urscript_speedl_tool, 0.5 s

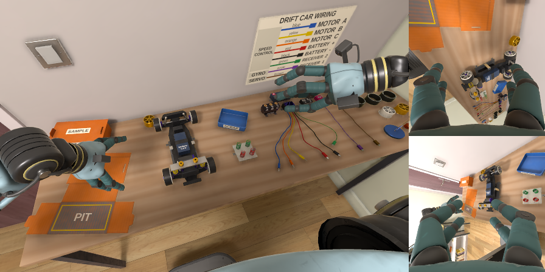R 185 285 332, -79 54 28, 61 76 23, 48, tips 19 -32 131, 19 33 131, -19 33 131, -19 -33 131. L -242 453 253, 15 89 43, -4 -43 90, 112, tips 19 66 131, 19 -66 131, -19 -66 131, -19 66 131. Base. Head -17 53. Camera 656, 0 80 60, 100 0 0

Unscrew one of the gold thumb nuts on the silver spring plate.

speedl(in_tool([-0.091, 0.018, 0.194, -0.42, -0.30, 0.70]), a=5) # right
rq_move(165) # right
set_thumb([0.000, 0.000, -0.001]) # right
set_index([0.000, -0.005, -0.001]) # right
set_middle([0.000, -0.005, -0.001]) # right
set_ring([0.000, 0.005, -0.001]) # right
speedl(in_tool([0.000, 0.000, 0.000, 0.00, 0.00, 0.00]), a=5) # left
rq_move(0) # left
set_thumb([0.000, 0.000, 0.000]) # left
set_index([0.000, 0.000, 0.000]) # left
set_middle([0.000, 0.000, 0.000]) # left
set_ring([0.000, 0.000, 0.000]) # left
set_base([0.000, 0.000, 0.000])
set_head([0.00, 0.00])
